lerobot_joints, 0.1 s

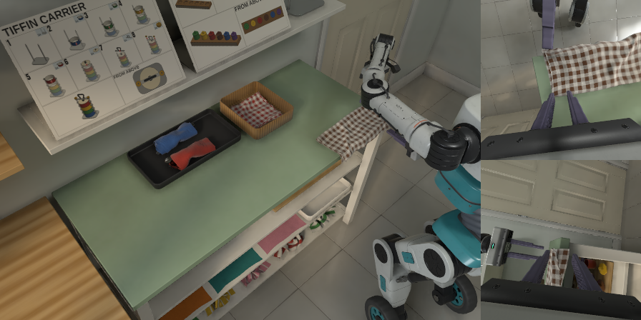R joints 47 12 -110 103 -39 -96 13, 464 21 777, 98 11 -15, -15 -5 -99, 56. L joints 83 6 -79 50 77 -96 62, 588 79 834, -2 5 -100, -34 94 5, 31. Torso joints 292. Base. Camera -494 1046 1942, 63 -24 -74, -35 -94 0
{"right_j1.pos": 47.1, "right_j2.pos": 12.4, "right_j3.pos": -110.4, "right_j4.pos": 102.6, "right_j5.pos": -38.7, "right_j6.pos": -95.7, "right_j7.pos": 12.8, "right_grip.pos": 44, "left_j1.pos": 82.9, "left_j2.pos": 6.1, "left_j3.pos": -79.2, "left_j4.pos": 49.6, "left_j5.pos": 76.7, "left_j6.pos": -95.5, "left_j7.pos": 62.4, "left_grip.pos": 24, "t1.pos": 291.9, "forward.pos": 0.0, "left.pos": 0.0, "turn_left.pos": 0.0}

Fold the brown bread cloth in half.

{"right_j1.pos": 47.1, "right_j2.pos": 11.4, "right_j3.pos": -109.1, "right_j4.pos": 101.2, "right_j5.pos": -37.2, "right_j6.pos": -95.5, "right_j7.pos": 11.9, "right_grip.pos": 44, "left_j1.pos": 82.9, "left_j2.pos": 6.1, "left_j3.pos": -79.2, "left_j4.pos": 49.6, "left_j5.pos": 76.7, "left_j6.pos": -95.5, "left_j7.pos": 62.4, "left_grip.pos": 24, "t1.pos": 291.9, "forward.pos": -0.1, "left.pos": 0.0, "turn_left.pos": 0.0}
